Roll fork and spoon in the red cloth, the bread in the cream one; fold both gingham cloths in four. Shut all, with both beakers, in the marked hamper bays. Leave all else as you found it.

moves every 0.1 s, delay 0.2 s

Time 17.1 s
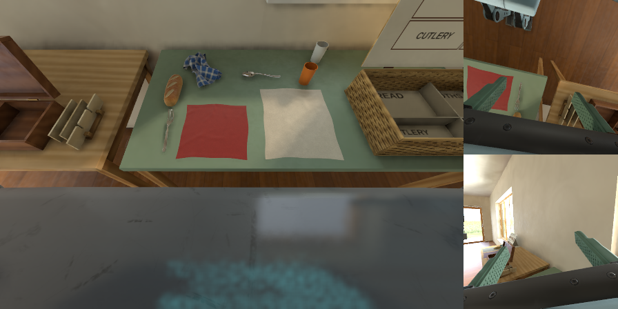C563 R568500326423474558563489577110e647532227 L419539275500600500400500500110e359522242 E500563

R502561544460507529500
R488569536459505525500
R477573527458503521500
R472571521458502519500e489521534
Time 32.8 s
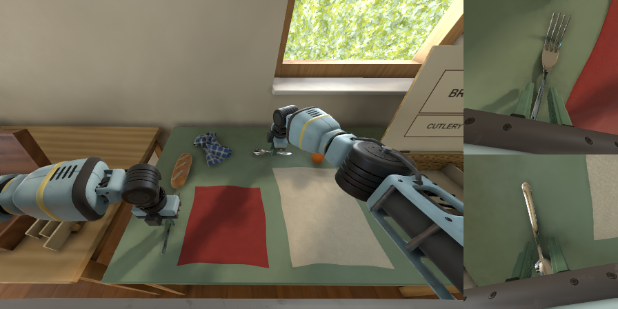C545 R549632388500598520500520402025e571565304 L450632304500600500600500500024e379562279 E500545

R500504501 L500503500
L500502500
hold
hold
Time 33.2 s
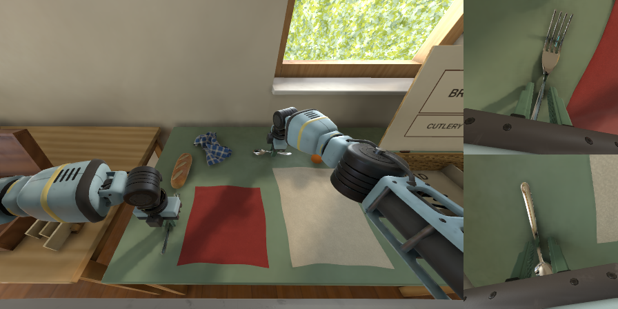C545 R549634388500598520500520402025e568566304 L450634304500600500600500500024e379563279 E500545

R500500500500500500495 L500500500500500501495
hold
R501500500500500500495 L500499500500500500495
hold
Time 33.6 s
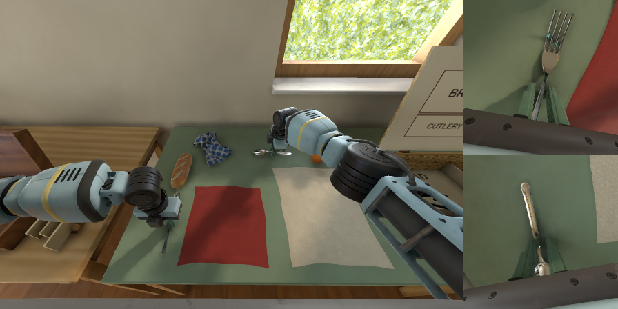C545 R549634388500598520500520402020e568566304 L450634304499600500600501500019e379563279 E500545

R500500500500500500495 L500500500500500500495
hold
R500500500500500500497 L500500500500500500497
hold
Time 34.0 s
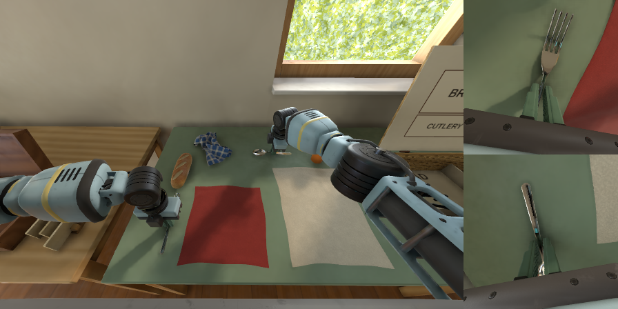C545 R549634388500598520500520402010e569566304 L450634304500600500600500500009e379563279 E500545

R500501500500500500497
R500502500
L500501501500500500497
hold
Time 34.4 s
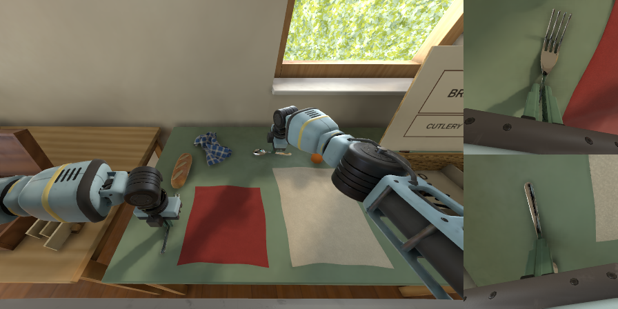C545 R549633388500598520500520402000e569565304 L450634304500600500600500500007e379563279 E500545

R500500500
hold
hold
hold
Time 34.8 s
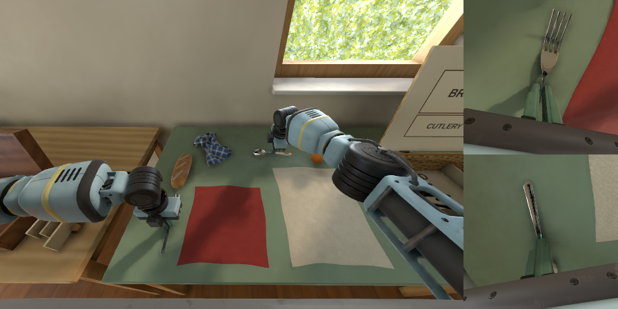C545 R549633388500598520500520402000e569565304 L450634304500600500600500500007e379563279 E500545

hold
R500501501500500500522
hold
R500501500
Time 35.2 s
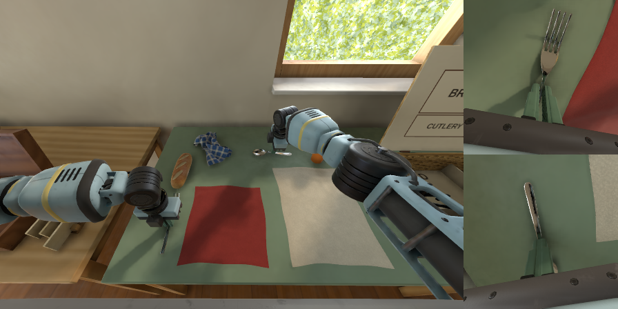C545 R549633388500598520500520402000e569565304 L450634304500600500600500500007e379563279 E500545

hold
hold
hold
hold
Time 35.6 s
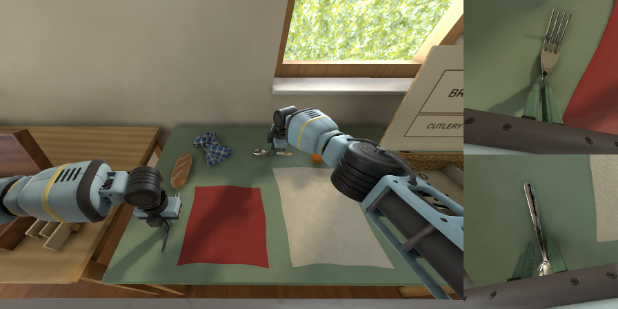C545 R549633388500598520500520402022e568566304 L450634304500600500600500500007e379563279 E500545

R500501500
R499502500
R499503500
R499503500
R499504500
R499504500
